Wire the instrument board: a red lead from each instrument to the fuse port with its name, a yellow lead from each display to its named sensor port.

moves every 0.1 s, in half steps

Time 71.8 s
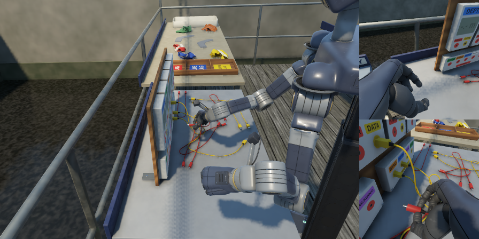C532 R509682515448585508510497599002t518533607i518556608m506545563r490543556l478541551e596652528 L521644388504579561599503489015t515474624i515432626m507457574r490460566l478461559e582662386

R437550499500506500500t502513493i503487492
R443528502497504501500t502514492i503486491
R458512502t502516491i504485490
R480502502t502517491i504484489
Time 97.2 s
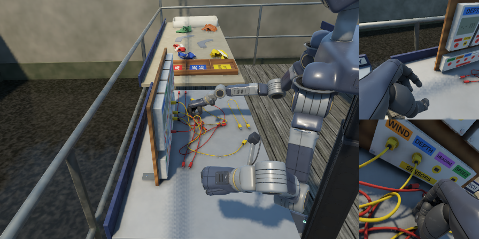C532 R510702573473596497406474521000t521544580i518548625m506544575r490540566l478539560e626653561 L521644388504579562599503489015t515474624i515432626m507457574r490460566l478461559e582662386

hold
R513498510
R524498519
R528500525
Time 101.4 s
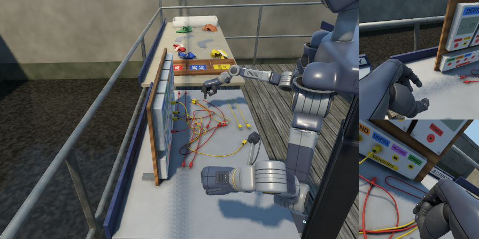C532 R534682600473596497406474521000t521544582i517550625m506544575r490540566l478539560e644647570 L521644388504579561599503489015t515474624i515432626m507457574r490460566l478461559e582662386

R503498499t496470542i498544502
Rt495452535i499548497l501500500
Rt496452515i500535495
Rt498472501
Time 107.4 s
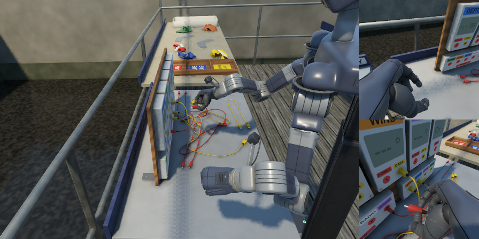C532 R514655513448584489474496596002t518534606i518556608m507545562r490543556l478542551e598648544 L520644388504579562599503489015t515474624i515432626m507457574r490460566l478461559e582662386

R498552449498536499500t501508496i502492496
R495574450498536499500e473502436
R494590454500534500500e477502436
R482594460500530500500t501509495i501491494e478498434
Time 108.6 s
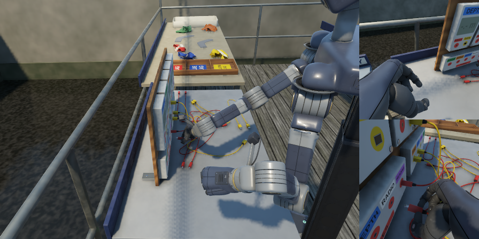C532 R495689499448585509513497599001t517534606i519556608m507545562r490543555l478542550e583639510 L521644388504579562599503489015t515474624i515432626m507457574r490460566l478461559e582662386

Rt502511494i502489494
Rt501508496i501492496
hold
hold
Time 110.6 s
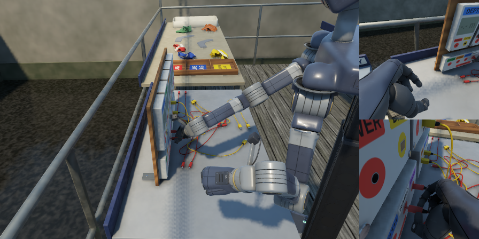C532 R487689500448585510514497599002t517534606i519557608m507545562r490543555l478542550e579631501 L521644388504579562599503489015t515474624i515432626m507457574r490460566l478461559e582662386

Ri503483489
hold
hold
hold
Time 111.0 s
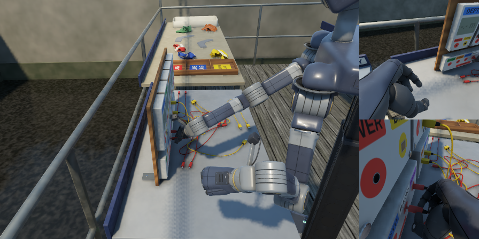C532 R487689500448585510514497599002t516534607i518557608m507545562r490543555l478542550e579631501 L521644388504579562599503489015t515474624i515432626m507457574r490460566l478461559e582662386

R496496500500502500500t504520488i504481487
R493496497t506526482i506476481r500500501l500500501
R494492498t506527481i506475480
hold
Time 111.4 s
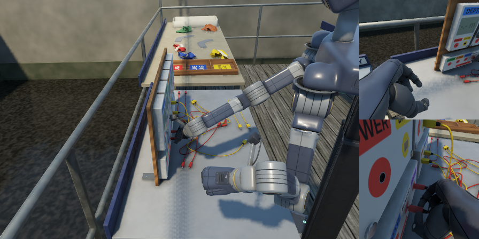C532 R487689500449585511515497599001t516535606i518557608m507545562r490543556l478542551e578627496 L521644388504579562599503489015t515474624i515432626m507457574r490460566l478461559e582662386

R496494500i507474479r500500499
hold
hold
R496490498
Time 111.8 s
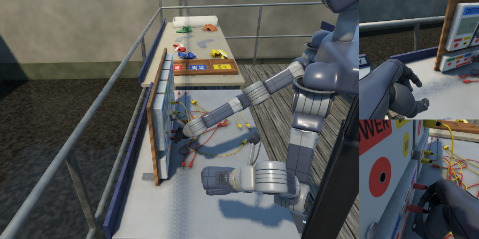C532 R487689500449585511515497599001t516535606i518557608m507545562r490543556l478542551e578627496 L521644388504579562599503489015t515474624i515432626m507457574r490460566l478461559e582662386

R494488498
hold
hold
Rt505527480
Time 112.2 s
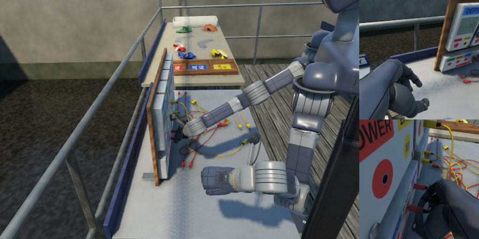C532 R486688500449585511516497599001t516535606i518557608m507545562r490543556l478542551e578626495 L521644388504579562599503489015t515474624i515432626m507457574r490460566l478461559e582662386

hold
hold
hold
R496492498
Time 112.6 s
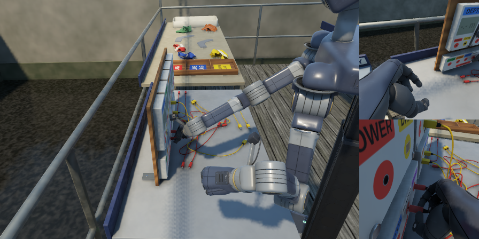C532 R486688500449585511516497599001t515536606i518558608m507545562r490543556l478542551e578626495 L521644388504579562599503489015t515474624i515432626m507457574r490460566l478461559e582662386

hold
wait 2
R498494499t506524484i506476482m500500501r500500501
R503498499t504513493i503488492m500499505r500497503l501498503
Rt502498499i500503498m500499509r500496506l501498506
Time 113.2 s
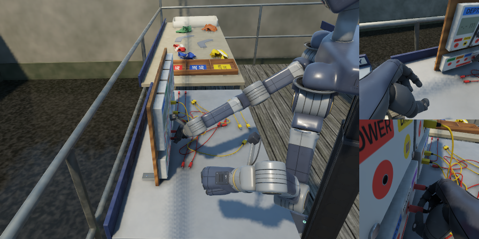C532 R486688500448585511515497599001t516535607i519557609m507545564r490542557l478541552e578627496 L521644388504579562599503489015t515474624i515432626m507457574r490460566l478461559e582662386

R503498499499498502500t502493501i499508499m500501508r500499505l501498507
R506498501500490504500t501492502i498508500m500500506r500500504
R518504503502482505500t500494500i498506500m500499504r500500502
R522504505502482505500t500499499i499501500r500500502l500500501
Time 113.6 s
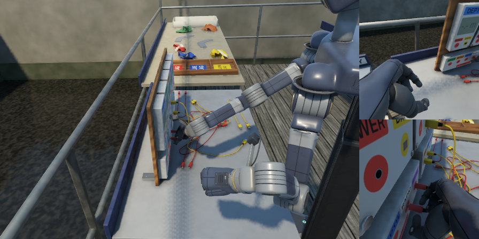C532 R487689499446584507508497600012t518528607i517566608m507544573r490540563l479539559e580635506 L520644388504579562599503489015t515474624i515432626m507457574r490460566l478461559e582662386

R516500503500490504500i500499500r500500502
R507498499499496502500r500500502
Rr500500502
hold
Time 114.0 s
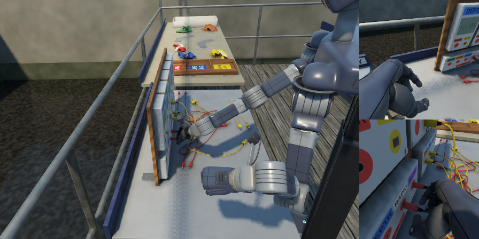C532 R489689499444583505504497600011t518529606i517565608m507543574r490540565l478539559e582639510 L521644388504579562599503489015t515474624i515432626m507457574r490460566l478461559e582662386

Rt500504500i501495500
R504498502
R506500502t500504500i501495500
Ri500495500
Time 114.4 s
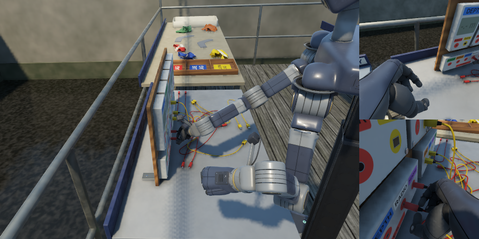C532 R489689499444583505504497600004t518532606i518560608m507543574r490540566l478539559e582639511 L521644388504579562599503489015t515474624i515432626m507457574r490460566l478461559e582662386

Rt500502500i500495500
Rt500502500i499500500
Rt500503500i500502500
Rt500503500
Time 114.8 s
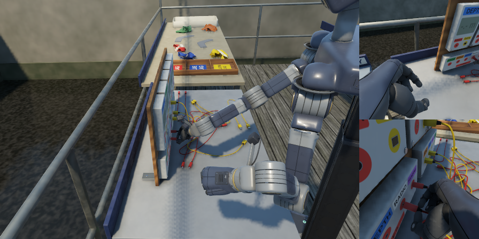C532 R489689499444583505504497600001t518535606i518559608m507543574r490540566l478539559e582639511 L521644388504579562599503489015t515474624i515432626m507457574r490460566l478461559e582662386

Rt500503500
Rt500503500
Rt500498500i500499500
R502498501t500500498i500496498m500500499r500500499
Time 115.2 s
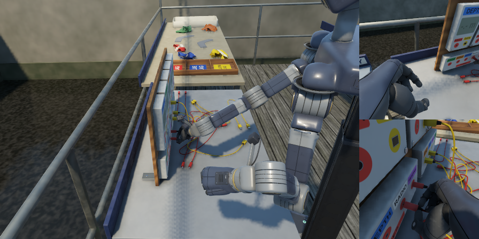C532 R489689499444583505504497600000t518537607i518560608m507543574r490540566l478539559e582639511 L521644388504579562599503489015t515474624i515432626m507457574r490460566l478461559e582662386

R497496501t501504497i501494497m500500497r500500497l501500498
R494492499500498500500t501507496i502492496
R490492498t501509496m500500497r500500497l501500497
R488494497t502510495i502490495m500500497r500500497
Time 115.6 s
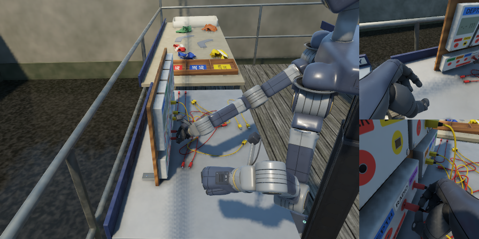C532 R488689499444583505503497600000t516536606i519559608m507543571r490540563l479539557e582638510 L521644388504579562599503489015t515474624i515432626m507457574r490460566l478461559e582662386

R488494497t503512493i502488493m500500497l500500498
R486494498t503514492i502486492m500500497r500500497l500500498
R484494497t504516491i503484490m500500497l500501498
R482494497t505517490i502482489m500500497r500501497l500501498
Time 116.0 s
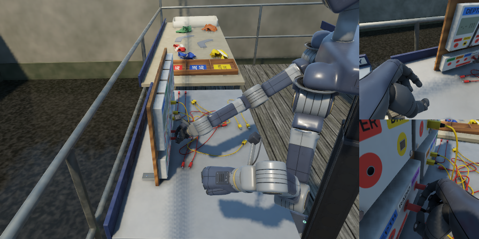C532 R487688499444583505504497600000t514537605i520560608m507543567r491540560l479540554e581636508 L521644388504579562599503489015t515474624i515432626m507457574r490460566l478461559e582662386

Rm500500497l500501498
R493494497m500500497l500501498
Rm500501498r499501498
hold
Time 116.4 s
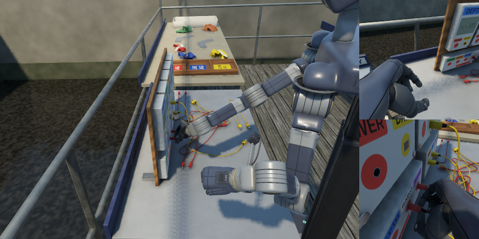C532 R486688499445583505504497600000t513537605i518560608m507544564r490541557l478541552e580635507 L521644388504579562599503489015t515474624i515432626m507457574r490460566l478461559e582662386

hold
Rm500501499r500502499l500501499 Lt499505501i499494501
Lt499517502i499481502
Lt500529501i500469500
Lt501531498i501470497
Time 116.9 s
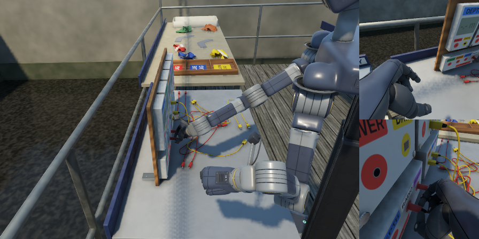C532 R486688499444583505504497600000t513537605i518560608m507545563r490543556l478542551e580635507 L521644388504579562599503489041t514491627i514412628m507457574r490460566l478461559e582662386

Lt501521496
hold
hold
hold
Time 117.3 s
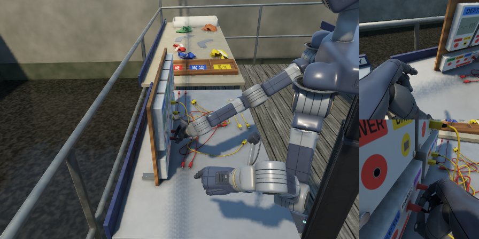C532 R486688499445583505504497600000t513537605i518560608m507545563r490543556l478542551e580635507 L521644388504579562599503489070t515512623i515397625m507457574r490460566l478461559e582662386

hold
R496496498t505513493i502486492 L515500500t500490502i500504501e515502496
R500496500t502504498i501495498 L530500500t500485501i500512501e532502492
R502496501t500499500i500501500 L539498499t500484497i500512500e541502491
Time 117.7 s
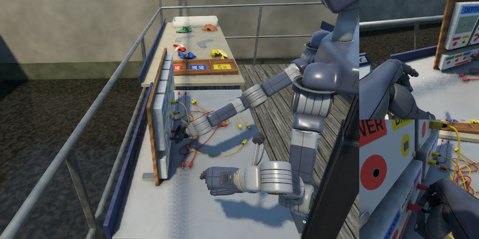C532 R486688499444583504503497600001t513537605i518560608m507545563r490543556l478542551e581636508 L525644388504579561599503489054t516500624i515406627m507457574r490460566l478461559e586662385

R503490499t500498500i500502500 L541498500t500488492i500508498e540500493
R512472498t500496501i500504500 L529498499t500488484i499509488e526500496
R526456500t500495501i500504500 L513498501t500491486i500511482
R552450505t502493501i499506500m500499505r500498504l500498504e514524554 Lt501489490i501510485
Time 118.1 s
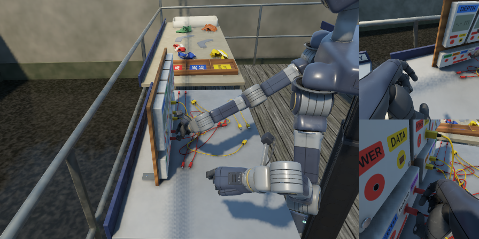C532 R490681499444583504503497600008t513532606i518564608m507545563r490543556l478542551e581638512 L529644388504579562599503489031t516485608i515421611m507457574r490460566l478461559e591663385

R574448510t503494501m500498507l500499503 Lt501489496i502509493
R576442530500498500500t503496500i499502499m500499508r500498507l501498505 Lt501489499i501510499
R568436555499496502500t503498500m500500506r500500504l500500503 Lt500498500i501505500
R556434572501496503500m499500504r500500502l500500503 Lt500501500i501505500
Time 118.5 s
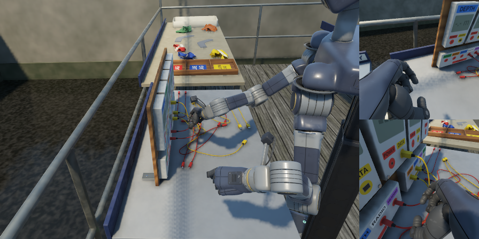C532 R505668507443582503501497600013t516527606i517567608m507543572r490541563l478540556e588645527 L529644388504579562599503489017t517475606i517430608m507457574r490460566l478461559e591663384

R549436580502494501500r500500502l500500502e534512569 Li501504500
R541440587500494500500m500500502e534506569 Lt500498500i500503500
R536448594500494500500r500500502e538506564 Lt501496500
R529458600501496503500r500500502l501500501e544508560 Lt500499500i500501500
